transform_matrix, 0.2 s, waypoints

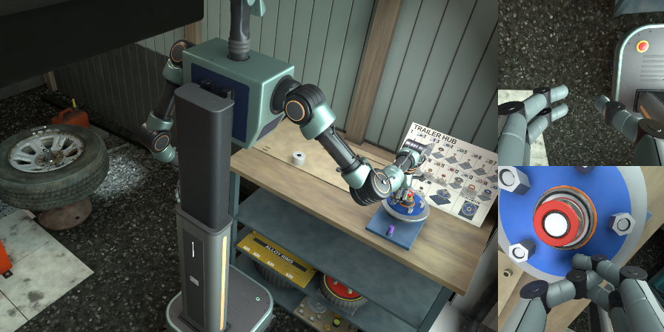R 420 -516 978, 1 0 -100, -79 -61 0, 0, tips 0 14 129, 12 -1 140, -12 -14 134. L 105 330 659, -2 12 -99, -8 -99 -12, 30, tips 0 24 145, 12 -23 147, -12 -23 147. Base. Camera -888 -731 2028, 64 45 -62, 61 -79 6
right matrix: 0.614 -0.790 0.008 0.420 -0.790 -0.614 -0.003 -0.516 0.007 -0.005 -1.000 0.978; gripper: 0.000; thumb: 0.000 0.014 0.129; index: 0.012 -0.001 0.140; middle: -0.012 -0.014 0.134
left matrix: 0.996 -0.084 -0.017 0.105 -0.081 -0.989 0.122 0.330 -0.027 -0.121 -0.992 0.659; gripper: 0.030; thumb: 0.000 0.024 0.145; index: 0.012 -0.023 0.147; middle: -0.012 -0.023 0.147
base: 0.000 0.000 0.000

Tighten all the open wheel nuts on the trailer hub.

right matrix: 0.473 -0.881 0.000 0.421 -0.881 -0.473 0.006 -0.510 -0.005 -0.003 -1.000 0.979; gripper: 0.010; thumb: 0.000 -0.011 0.146; index: 0.012 0.012 0.147; middle: -0.012 0.017 0.148
left matrix: 0.996 -0.090 -0.020 0.104 -0.086 -0.988 0.129 0.330 -0.031 -0.126 -0.991 0.659; thumb: 0.000 0.024 0.146
